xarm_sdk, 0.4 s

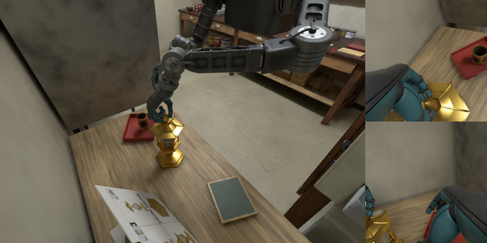R 533 -8 266, 30 64 -71, 90 -44 -1, 42, tips 15 8 124, 15 85 126, 7 44 74, -10 40 66. L 628 175 254, -25 10 -96, -90 34 27, 21, tips 14 -28 124, 23 -65 125, 6 -64 125, -10 -43 56. Camera 847 652 690, -40 -63 -66, -84 55 -2
right.set_servo_cartesian([533.5, -8.4, 265.6, -179.5, -44.8, 63.9])
right.set_gripper_position(370)
right.move_thumb(15.1, 7.7, 124.5)
right.move_index(14.8, 85.3, 125.8)
right.move_middle(6.6, 43.8, 74.1)
right.move_ring(-9.9, 40.4, 66.2)
left.set_servo_cartesian([628.1, 175.5, 254.4, 164.6, 0.5, -110.9])
left.set_gripper_position(189)
left.move_thumb(14.2, -28.0, 124.2)
left.move_index(23.5, -64.9, 125.3)
left.move_middle(6.1, -63.9, 125.2)
left.move_ring(-10.0, -42.6, 55.7)

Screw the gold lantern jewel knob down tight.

right.set_servo_cartesian([533.7, -9.0, 265.8, -179.6, -44.8, 63.9])
right.set_gripper_position(372)
right.move_thumb(15.0, 7.8, 124.5)
right.move_middle(6.7, 43.8, 74.2)
right.move_ring(-9.9, 40.4, 66.3)
left.set_servo_cartesian([626.6, 172.5, 254.6, 164.3, -0.1, -159.0])
left.set_gripper_position(58)
left.move_thumb(16.0, -40.0, 121.0)
left.move_index(22.9, -60.6, 124.3)
left.move_middle(5.6, -58.9, 123.0)
left.move_ring(-9.9, -41.7, 56.3)
